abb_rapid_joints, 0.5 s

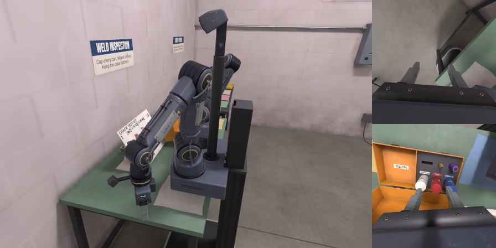R joints 4 -22 -43 126 -34 59 134, 158 -445 260, 0 -1 -100, -24 97 -1, 55. L joints 25 -8 -42 119 -17 49 -27, 139 498 239, 0 0 -100, 52 -85 0, 66. Torso joints 593. Base. Camera -132 993 804, 22 -89 -40, -97 -25 2
T_ROB_R: MoveAbsJ [4.3,-22.3,-42.9,125.9,-34.1,59.4,134.2], vmax, fine, tool0;
T_ROB_R: g_MoveTo 54.9;
T_ROB_L: MoveAbsJ [25.3,-8.3,-41.9,119.4,-17.3,49.3,-27.1], vmax, fine, tool0;
T_ROB_L: g_MoveTo 65.7;
Set_torso [593.2];
Set_base [0.0,0.0,0.0];

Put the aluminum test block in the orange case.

T_ROB_R: MoveAbsJ [-4.1,-16.2,-43.6,109.4,-26.2,70.0,123.8], vmax, fine, tool0;
T_ROB_R: g_MoveTo 61.9;
T_ROB_L: MoveAbsJ [25.3,-8.3,-42.0,119.4,-17.3,49.3,-27.1], vmax, fine, tool0;
T_ROB_L: g_MoveTo 66.2;
Set_base [-0.2,-0.1,0.0];
